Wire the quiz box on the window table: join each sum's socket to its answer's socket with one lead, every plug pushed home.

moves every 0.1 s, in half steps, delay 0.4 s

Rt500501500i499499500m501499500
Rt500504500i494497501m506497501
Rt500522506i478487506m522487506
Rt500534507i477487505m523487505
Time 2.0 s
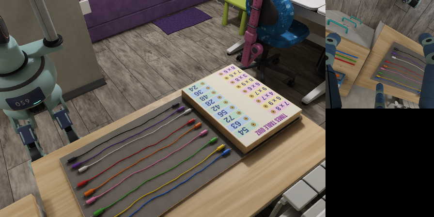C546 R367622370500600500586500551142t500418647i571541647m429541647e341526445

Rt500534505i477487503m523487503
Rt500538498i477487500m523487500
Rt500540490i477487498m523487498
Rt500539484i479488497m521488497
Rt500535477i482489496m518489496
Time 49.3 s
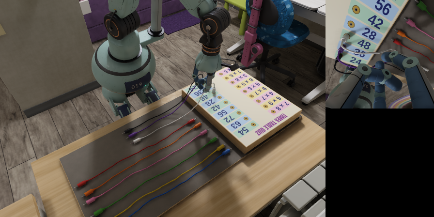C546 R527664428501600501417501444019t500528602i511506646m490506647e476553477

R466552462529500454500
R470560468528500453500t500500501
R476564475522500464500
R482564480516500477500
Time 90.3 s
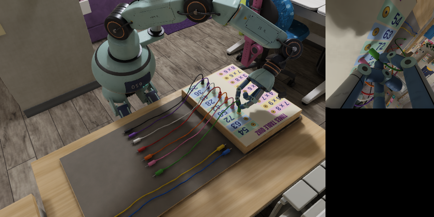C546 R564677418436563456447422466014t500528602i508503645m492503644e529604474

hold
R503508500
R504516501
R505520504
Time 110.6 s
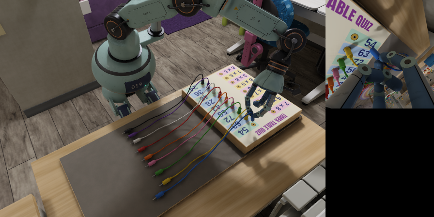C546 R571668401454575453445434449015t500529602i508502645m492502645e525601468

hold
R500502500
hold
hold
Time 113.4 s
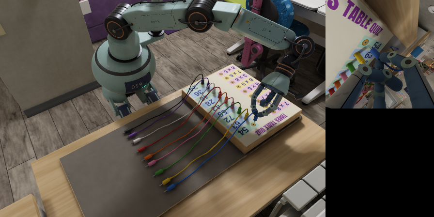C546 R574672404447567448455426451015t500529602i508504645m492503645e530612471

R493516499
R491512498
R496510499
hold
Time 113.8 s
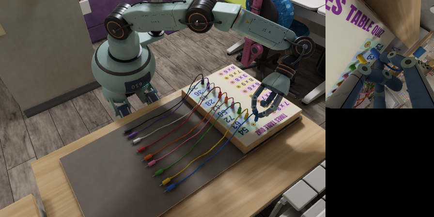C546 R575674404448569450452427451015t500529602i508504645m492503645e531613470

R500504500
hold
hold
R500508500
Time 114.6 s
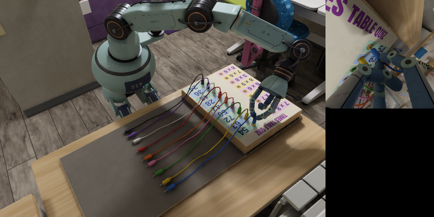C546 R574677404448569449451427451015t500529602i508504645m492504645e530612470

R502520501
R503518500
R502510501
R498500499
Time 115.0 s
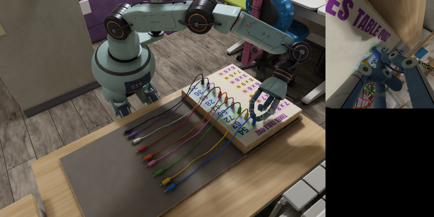C546 R575679405448568449451427452017t500528602i508507646m492507646e531614470

R495488493
R497488495
R498494499
Ri491500496m511500494
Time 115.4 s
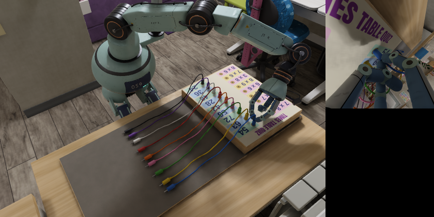C546 R575680405448568449452427452017t500529602i509507646m492507646e531614470

Ri491501496m511500494
hold
Rt500500499
Ri504502500m494503502
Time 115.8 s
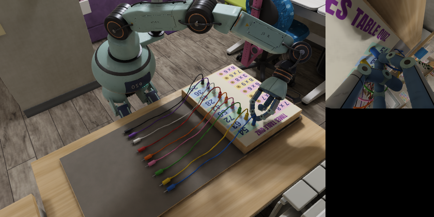C546 R574678404448569449451427451012t500529602i507502644m494502645e530613470

Ri507504500m490506502
Ri509505500m487508503
Ri506504501m492505502
Rt500500501i500501501m501500500
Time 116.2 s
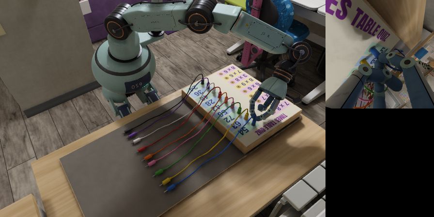C546 R574678404448569450451427451013t500529602i507503644m493502644e530613470

Ri496499502m505498500
Rm506498500
hold
hold
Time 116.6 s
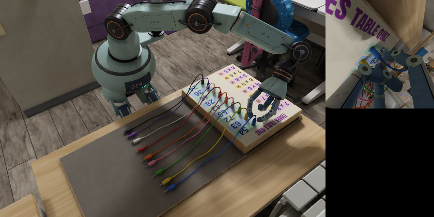C546 R574678404448569450451427451026t500529602i515507645m484508647e530613470

hold
hold
hold
Rt500500499
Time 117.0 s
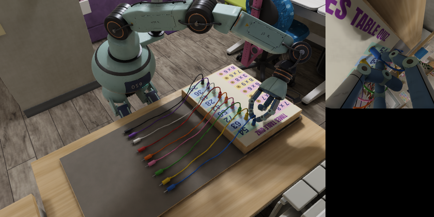C546 R574678404448569450451427451020t500529602i511506646m489506647e530613470

R502494501
R508476509
R511454514502500501500t500500501
R504428511505496504500
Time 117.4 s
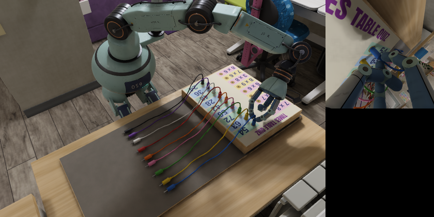C546 R574678404448569450451427451019t500529602i511506646m490506647e530613470

R492412504510488510500
R474416494519478518500
R460428488527468527500
R450448482530464530500t500500499
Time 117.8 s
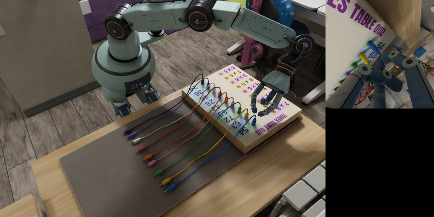C546 R576668406448569450453428449019t500529602i511506646m490506647e530609472

R442468479531466528500
R435478478531466528500
R432486479531464528500
R434492480531464528500
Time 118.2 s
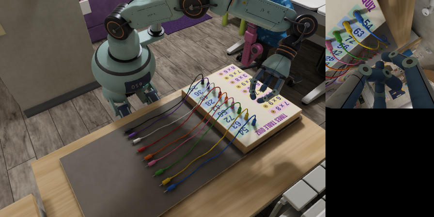C546 R568653404447569451479433429019t500529602i511506646m490506647e524595471

R434496477530464527500t500500501
R434498477531464525500
R432500479533466526500
R431500477531464528500
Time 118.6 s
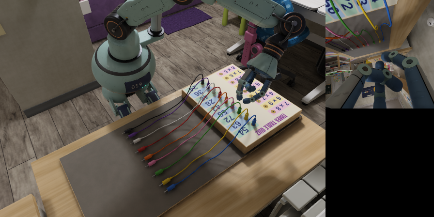C546 R553649399445569452513451414019t500529602i511506646m490506647e514583469

R434500477533464526500
R432498479533464526500t500500499
R432500479531466525500
R432500479533464526500
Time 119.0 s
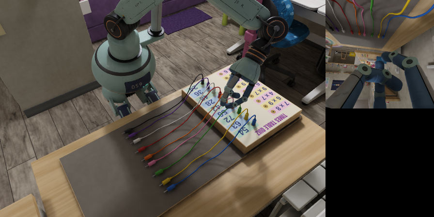C546 R536650394444569453549482415019t500529603i511506646m490506647e505575467

R434500477533464526500
R434500477533464526500
R432504479533464526500t500500501
R434510480531464525500
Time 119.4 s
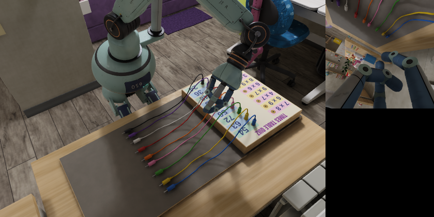C546 R523649390443569455568509428019t500529602i511506646m490506647e497569466

R437518480532466524500
R440528479534466525500
R444536480534464525500
R450546485532464524500t500500499
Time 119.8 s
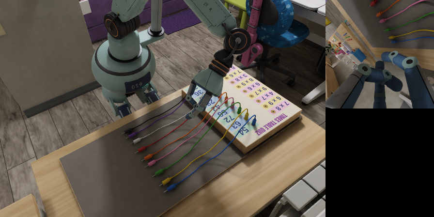C546 R508651385442568456580539455019t500529602i511506646m490506647e491565465

R455554486534464525500
R463560488534464525500
R470564489532464524500
R475572493532466521500
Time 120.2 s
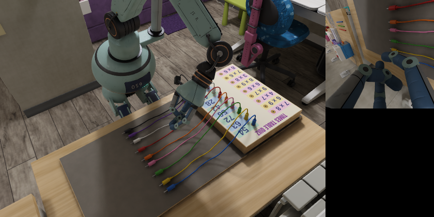C546 R496658381441569458578561489019t500529602i511506646m490506647e488566462

R477578494527470517500t500500501
R478574495518480512500
R481560495508490506500
R488546496
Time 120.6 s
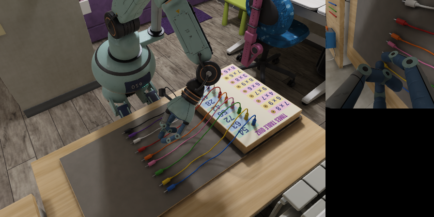C546 R489673379439568460564572526019t500529602i511506646m490506647e489572456

R493530497500500500500
Rt500500499
R499502502
hold
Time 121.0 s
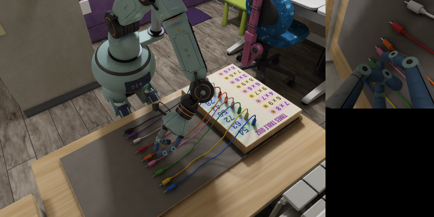C546 R485686377439568460556573538019t500529603i511506646m490506647e491579450

R500500500
R499504494
R495514481t500500501
R494522472
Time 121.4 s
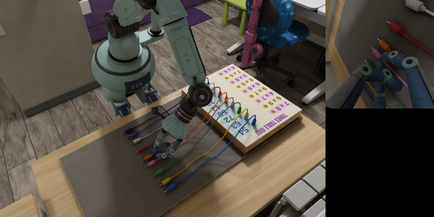C546 R484688377439568460557573538019t500529602i511506646m490506647e491579449

R497522482
R499516494
R500512500
R500512500t500500499
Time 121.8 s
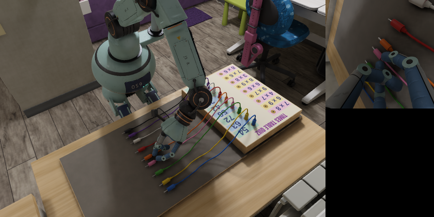C546 R483691374439568460557573538019t500529602i511506646m490506647e491583447

Ri499501501
Ri498504502m500504501
R497506500i498507502m500507502
Ri498509502m500509502
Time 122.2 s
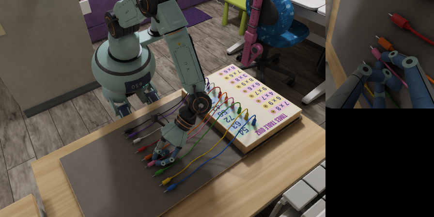C546 R484693373439568460557573538018t500529602i511504646m490504646e492585445

Rt500500501i499512502m500511503
Ri499513502m501512503
Ri500514501m501513502
hold
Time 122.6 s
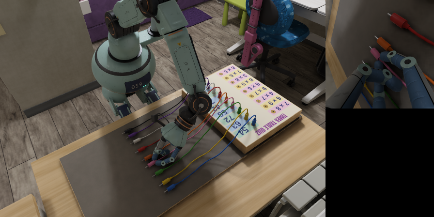C546 R484693373439568459557573538018t500529602i510504647m490504646e492584446

hold
hold
hold
hold
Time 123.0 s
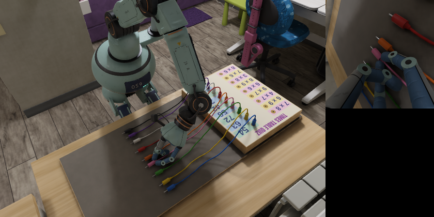C546 R483693373439568459556574537019t500529603i510506647m490506647e492584446

Rt500500499i486492490m513492490
Ri484490489m515491490
Ri486492491m513492491
Ri488497493m512497493
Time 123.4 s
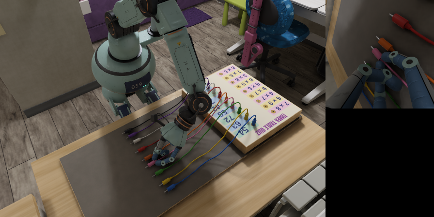C546 R483693373439568459556574537019t500529603i510506647m490506647e492584446

Rt500500501i488500495
Rm512498493
hold
hold
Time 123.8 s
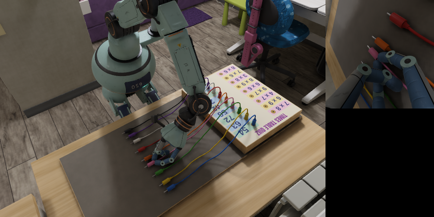C546 R483694373439568460557573538014t500529602i508500643m492500644e492585445

hold
R506478502
R512450504498500499500
R518424507495504496500
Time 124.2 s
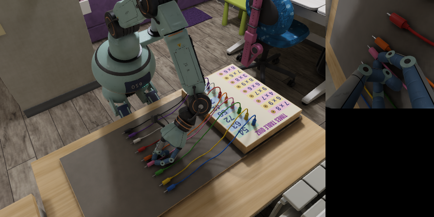C546 R483694373439568460557573538014t500529603i508500644m492500644e492585445

R521406509491510492500
R525392510480520484500
R527390511469528478500
R536394516465532474500
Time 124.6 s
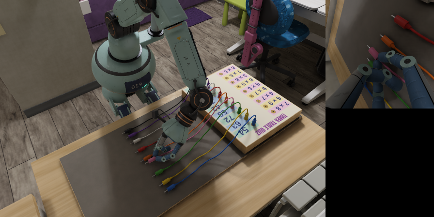C546 R486684374439568459558573536014t500529603i508500644m492500643e491579449

R545406521466534472500
R560422528467534471500
R570438534467534471500
R581458540467534471500
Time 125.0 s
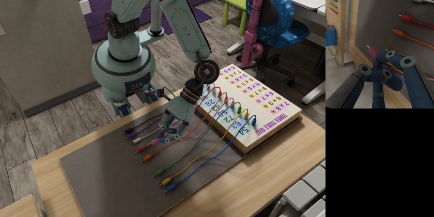C546 R492661377443569456574567509014t500529603i508500644m492500643e486566460

R589476546466536469500
R593490547468534469500
R593498547470534468500
R593500547470534468500
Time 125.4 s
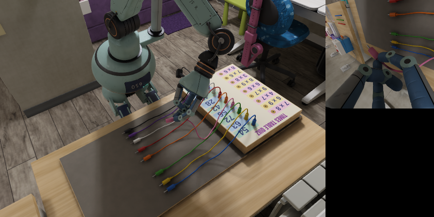C546 R507647384447570452585546474014t500529603i508500644m492500643e487562468

R593500547471534466500
R595502549471534466500
R595502549469534465500
R592502549472534464500
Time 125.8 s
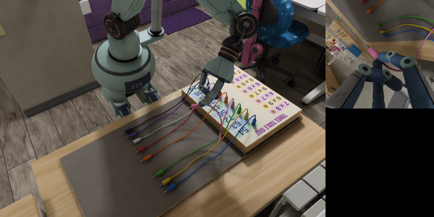C546 R528645395451570448581516444014t500529603i508500644m492499643e495564471

R592500549473534463500
R591500546472534464500
R595500549473534463500
R593502547473532463500
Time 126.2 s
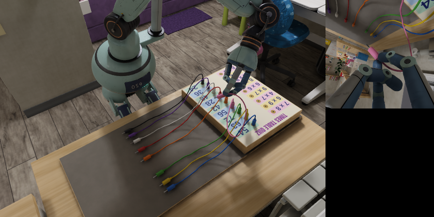C546 R549646405455570445563481425014t500529603i508500644m492499643e504569475

R593502547475534461500
R593502547476534463500
R595502549475534461500
R593510547476532460500
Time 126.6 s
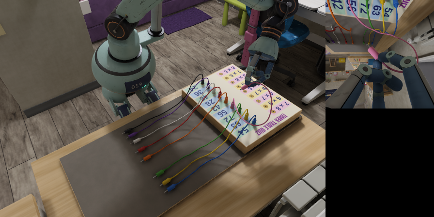C546 R570645416460570441533451419013t500529603i507501644m493499643e516578479

R591524546478532461500
R575556538481528466500
R557588525485522475500
R524598499490512484500
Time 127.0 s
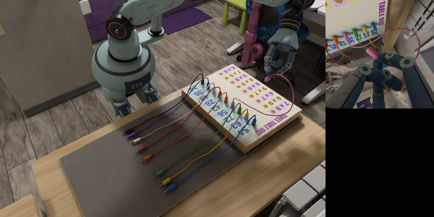C546 R590646426465571438495433426012t500529603i506500643m493499643e528593485

R494590469495504493500
R476560450
R473532447
R478512457
